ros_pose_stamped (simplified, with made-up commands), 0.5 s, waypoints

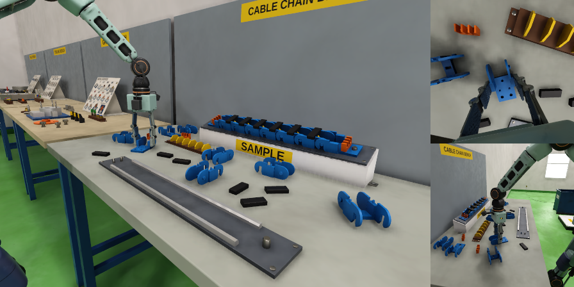R 557 -67 33, 0 0 -100, 41 -91 0, 57. Base. Camera -30 -858 282, 78 57 -26, 60 -80 2
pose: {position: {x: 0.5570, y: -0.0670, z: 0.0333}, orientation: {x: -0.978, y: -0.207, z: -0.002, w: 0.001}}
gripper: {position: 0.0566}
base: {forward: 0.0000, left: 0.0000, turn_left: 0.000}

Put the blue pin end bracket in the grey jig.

pose: {position: {x: 0.5492, y: -0.0731, z: 0.0759}, orientation: {x: -0.987, y: -0.161, z: -0.002, w: 0.000}}
gripper: {position: 0.0469}
